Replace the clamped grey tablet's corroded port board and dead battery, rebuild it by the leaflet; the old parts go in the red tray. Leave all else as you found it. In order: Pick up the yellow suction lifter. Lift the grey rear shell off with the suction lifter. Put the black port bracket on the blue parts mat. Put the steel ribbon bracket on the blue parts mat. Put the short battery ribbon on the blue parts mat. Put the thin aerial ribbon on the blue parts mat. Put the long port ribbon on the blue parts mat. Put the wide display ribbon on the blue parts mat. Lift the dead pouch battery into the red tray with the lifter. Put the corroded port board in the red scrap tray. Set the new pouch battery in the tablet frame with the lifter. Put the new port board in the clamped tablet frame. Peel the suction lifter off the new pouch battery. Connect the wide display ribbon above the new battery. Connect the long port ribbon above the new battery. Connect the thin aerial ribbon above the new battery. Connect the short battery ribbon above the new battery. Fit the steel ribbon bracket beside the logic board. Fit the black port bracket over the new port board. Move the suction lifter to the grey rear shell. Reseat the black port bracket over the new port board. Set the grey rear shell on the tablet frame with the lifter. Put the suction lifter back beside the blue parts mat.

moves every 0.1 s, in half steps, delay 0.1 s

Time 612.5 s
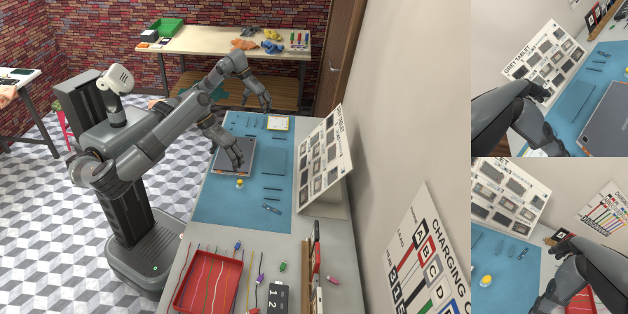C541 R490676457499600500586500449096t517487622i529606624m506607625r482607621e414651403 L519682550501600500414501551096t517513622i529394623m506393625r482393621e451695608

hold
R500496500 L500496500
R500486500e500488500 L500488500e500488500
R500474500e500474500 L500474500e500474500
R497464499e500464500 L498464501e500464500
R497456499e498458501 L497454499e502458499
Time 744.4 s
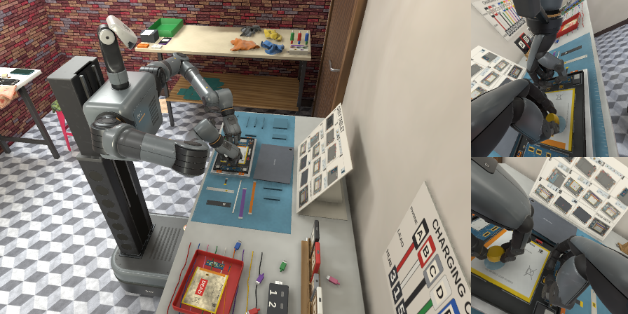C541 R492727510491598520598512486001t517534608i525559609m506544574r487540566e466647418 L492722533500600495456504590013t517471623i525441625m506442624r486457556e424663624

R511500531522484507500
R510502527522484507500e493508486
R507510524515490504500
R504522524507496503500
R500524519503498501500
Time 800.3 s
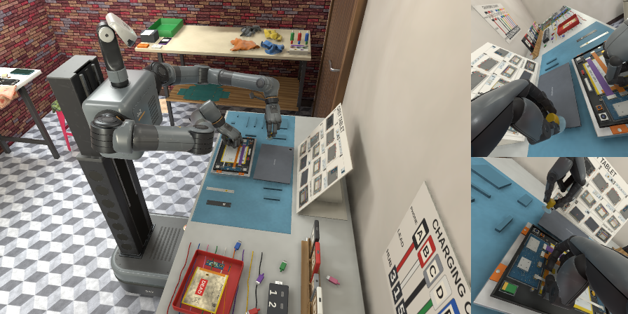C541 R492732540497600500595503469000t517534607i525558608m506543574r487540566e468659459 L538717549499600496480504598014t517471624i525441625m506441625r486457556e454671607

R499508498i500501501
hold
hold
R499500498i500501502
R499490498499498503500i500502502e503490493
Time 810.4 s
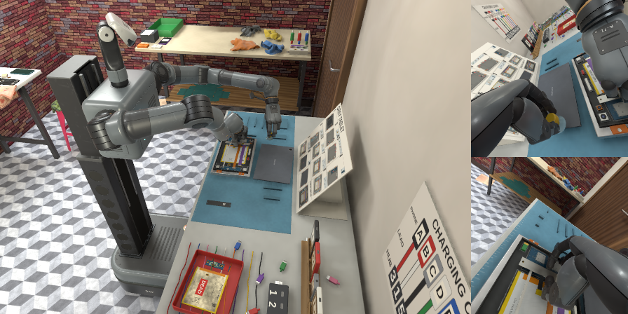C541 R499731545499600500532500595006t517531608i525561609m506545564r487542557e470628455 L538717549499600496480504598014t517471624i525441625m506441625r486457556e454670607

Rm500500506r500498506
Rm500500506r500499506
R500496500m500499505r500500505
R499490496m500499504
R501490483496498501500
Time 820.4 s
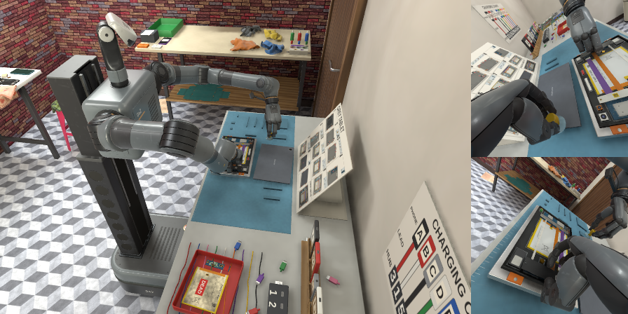C541 R493731502500600500533500594009t517528607i525563609m506545563r486542556e463625415 L538717549499600496480504598014t517471623i525441625m506441625r486457556e454671607

Rt500498500i500502500
Rt500497500i500503500
Ri500504500m500499505r500499504
Rm500498507r500499505
Rm500499508r500499505
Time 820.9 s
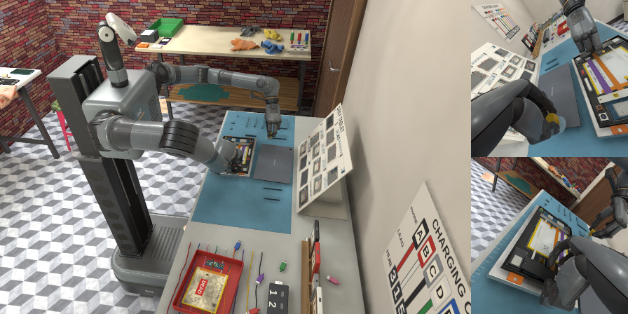C541 R493731501500600500533500594014t517525607i526566609m506544566r487542558e463625415 L538717549499600496480504598014t517471623i525441625m506441625r486457556e454671607

R500498500i500501500m500500506r500499506
R500492500m500501505r500499505
R501492494503500501500r500499504
R499496484507498500500r500500502
R499500477511496498500
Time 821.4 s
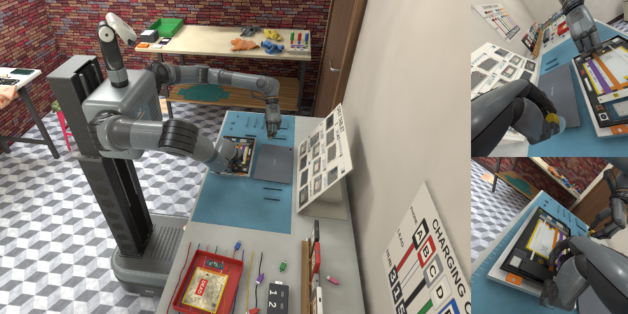C541 R493730501500600502533498595014t517525607i526567609m506544574r487540566e462625412 L538717549499600496480504598014t517471623i525441625m506441625r486457556e454671607

R501500476511496498500r500500501
R501502483507498500500
R501508494
R501512502
R498516501 Lt504466486
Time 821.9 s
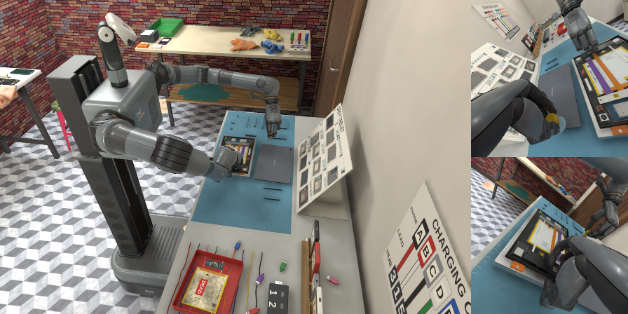C541 R494731497501600508530492595014t517525607i526568609m506544575r487540567e459631406 L538717549499600496480504598014t517471623i525441625m506441625r486457556e454671607

R499518498
R499522498
R498522497i500501503
Ri500502504
R498510494i500503505
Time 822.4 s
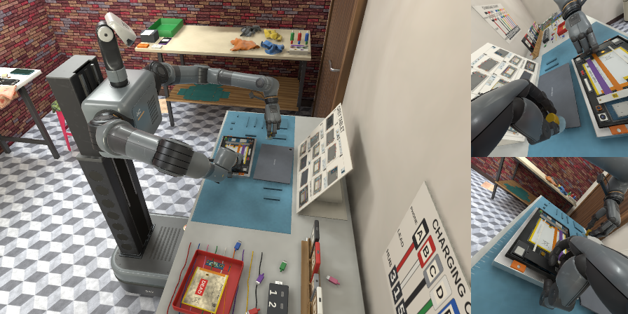C541 R494732498501600509530491595014t517525607i526566605m506544575r487540567e459633405 L538717549499600496480504598014t516471623i525441625m506441625r486457556e454670607

R498496494i500503506
R498472494i500503506
R501448497i500503504 L502498499
R501436494499504498500i500500499
R503442483498510501500i500498497
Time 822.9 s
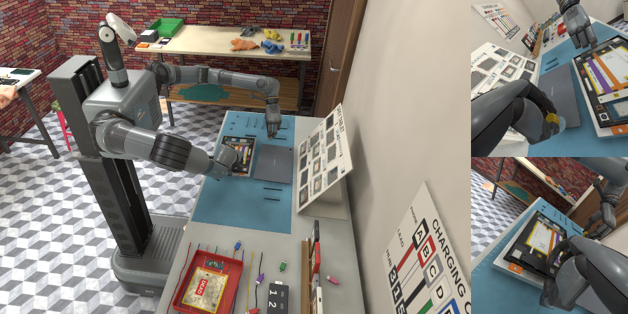C541 R494724496501600509531492595016t517525607i526570612m506544575r487540567e457623405 L539717549499600496480504598014t516471623i525441625m506441625r486457556e455671607

R507460474498518504500 L498500501
R508480476496528505500
R508492476496534505500
R508496473497534507500
R508498468497534507500
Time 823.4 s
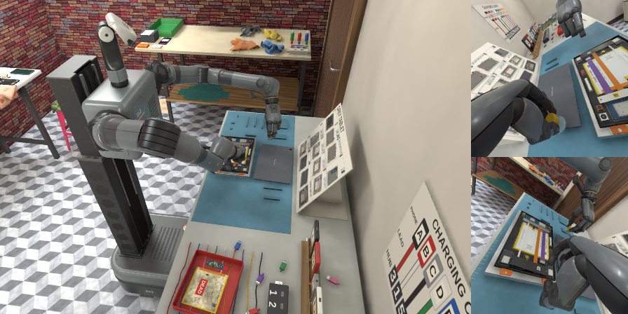C541 R496717490499600506553496585015t517525607i526568609m506544575r487540567e452615403 L538717549499600496480504598014t516471623i525441625m506441625r486457556e454671607

R508500466496536505500
R510500465496536505500e488480501
R510500465494534506500e492476506
R511498466494534506500
R510498465496536505500
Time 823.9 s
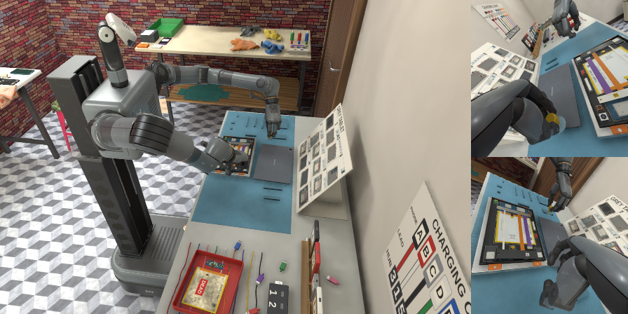C541 R498717480494600503578502563015t517525607i526568609m506544575r487540567e449610402 L538717549499600496480504598014t516471623i525441625m506441625r486457556e454670607

R510500465496536505500e490500488 L499504484500498500500
R510500465497534507500e489508483 L500510457500492500500
R510500465497534507500e490508485 L502514434499488498500
R510500465494534506500e491508487 L501516422499488498500
R507500471496530505500e493512486 L501516425500488500500t506464484
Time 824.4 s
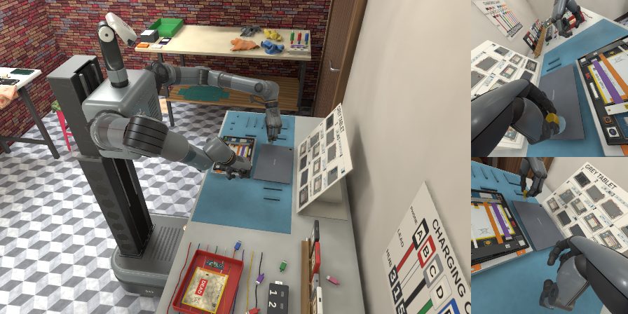C541 R501716470490599503594509533015t517525607i526568609m506544575r487540567e446611398 L539719538500600495474504596014t516471623i525441625m506441625r486457556e457674604

R506500477498524504500e495516484 L500514438500490500500t506466485
R504500485497516502500e497514488 L501510458499494498500t506466486
L501504483
hold
hold
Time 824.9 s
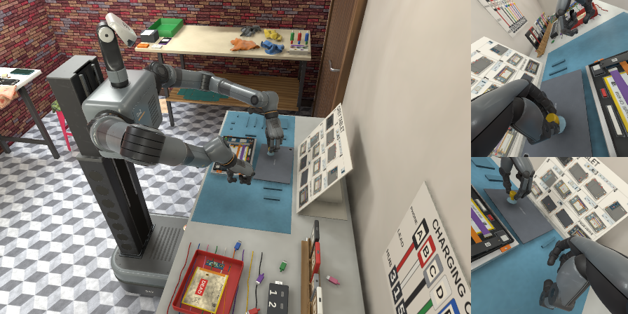C541 R502717466487599503598512517015t517525607i526568609m506544575r487540567e445614396 L539722526500600495468505595014t517471624i525441625m506442624r486457556e459676600

hold
hold
R498502508500488500500t501502500i500498500e501508494
R496502519500476500500t501503499i500497499r500500499e503516493
R494504528499470498500t501501500i500499500r500501500 L500500500
